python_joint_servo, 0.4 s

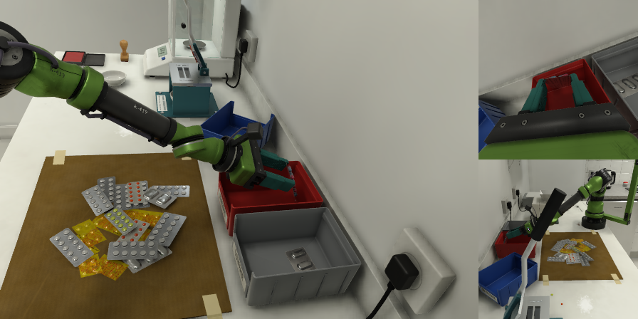R joints -38 59 -50 95 -89 20 -30, 599 -111 101, 65 -66 -39, -75 -64 -17, 48. Camera 27 -295 539, 73 37 -58, 52 -84 12
arm.servo_j([-0.671, 1.032, -0.874, 1.658, -1.550, 0.345, -0.519])
arm.gripper.move(0.048)

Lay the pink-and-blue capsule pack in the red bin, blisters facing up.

arm.servo_j([-0.695, 1.185, -0.914, 1.636, -1.693, 0.351, -0.425])
arm.gripper.move(0.047)
